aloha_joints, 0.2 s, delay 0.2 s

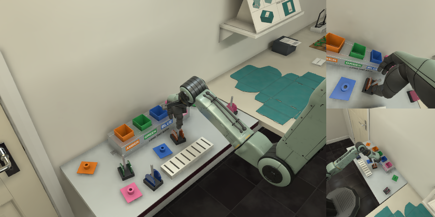R joints 1 6 108 -17 -81 26, 607 -49 116, 0 0 -100, 87 -49 1, 49, tips 20 22 149, 31 90 150, 8 90 150, -14 48 79. Torso joints 775. Base. Camera 34 570 843, 57 -54 -62, -71 -70 -4
[0.013, 0.110, 1.883, -0.297, -1.410, 0.455, 0.42, 0.020, 0.022, 0.149, 0.031, 0.090, 0.150, 0.008, 0.090, 0.150, -0.014, 0.048, 0.079, 0.775, 0.000, 0.000, 0.000]

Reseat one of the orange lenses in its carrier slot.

[0.010, 0.097, 1.799, -0.303, -1.325, 0.491, 0.54, 0.020, 0.015, 0.149, 0.031, 0.097, 0.150, 0.008, 0.097, 0.150, -0.014, 0.048, 0.080, 0.775, 0.000, 0.000, 0.000]
